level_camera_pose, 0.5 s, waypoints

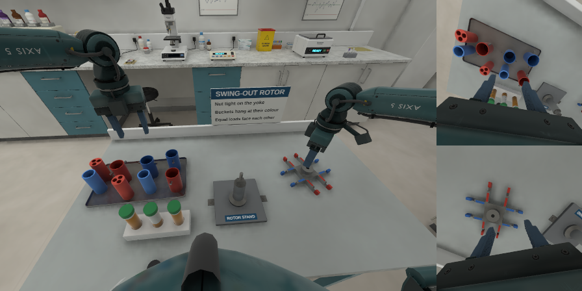R 305 391 377, -1 100 -1, -64 -1 -77, 62. L -244 286 380, 0 100 0, 96 0 28, 57. Base. Camera 522, 0 67 74, 100 0 0
R576598344499600499436499423062 L439572345500600500596500528057 B500500500

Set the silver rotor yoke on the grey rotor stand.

R586613352499600500407499463062
